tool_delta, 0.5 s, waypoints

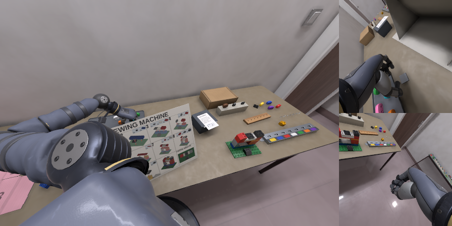R 500 334 -98, 0 100 0, 72 0 70, 0, tips 16 43 123, 24 52 125, 6 49 125, -10 42 60, -22 40 55. L -220 543 416, 0 100 0, -99 0 -14, 27, tips 16 -18 106, 16 -76 108, 6 -44 74, -10 -40 66, -22 -39 59. Base. Head 46 46. Camera 600, 0 72 70, 100 0 0

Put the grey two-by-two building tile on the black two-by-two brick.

R500500500t500502500i499498499m500499500r500500499l500500500 L498500561500500502501t500500500i500500500m500500500r500500501l500500501 B500500500 E500500
